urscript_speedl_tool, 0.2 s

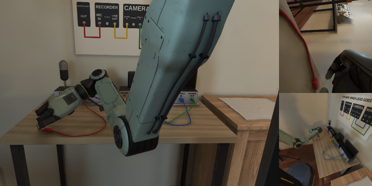R -339 332 648, -76 64 10, -22 -11 -97, 12, tips 22 34 129, 23 79 130, 7 52 89, -13 49 80. Base. Camera 1163, 1 30 95, 100 -3 0

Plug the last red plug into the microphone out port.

speedl(in_tool([0.049, -0.015, 0.044, 0.13, -0.02, 0.11]), a=5)
rq_move(228)
set_thumb([0.000, 0.000, 0.000])
set_index([0.000, 0.000, 0.000])
set_middle([0.000, 0.000, 0.000])
set_ring([0.000, 0.000, 0.000])
set_base([0.000, 0.000, 0.00])
